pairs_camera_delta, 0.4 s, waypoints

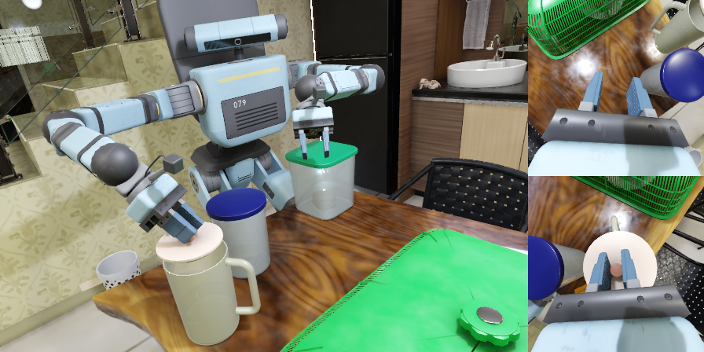R -135 96 614, 73 67 11, -24 41 -88, 19. L 121 -59 799, 3 93 -37, -99 8 14, 40. Camera 539, -13 -91 -39

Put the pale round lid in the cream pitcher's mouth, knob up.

R: position x=+3 y=+1 z=-3 rotation rx=-0.2 ry=-0.4 rz=-0.2 grip=-19 | L: position x=+0 y=+0 z=+0
